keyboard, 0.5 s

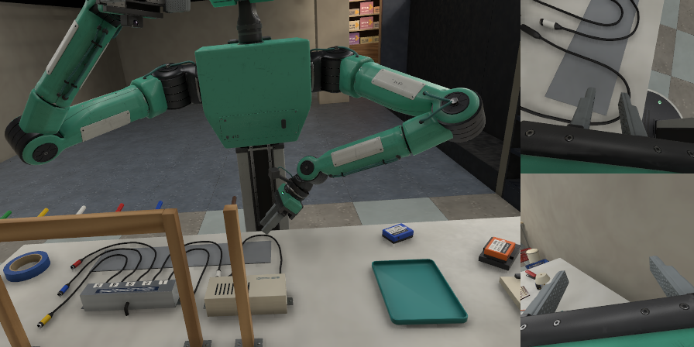R -180 -57 705, 65 7 -75, -74 -17 -66, 110. L -32 530 917, -68 73 -7, -11 0 99, 32. Camera 589, -3 37 93, 100 9 0

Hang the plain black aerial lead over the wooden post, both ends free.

L> a4 f3 w33 e18 j8
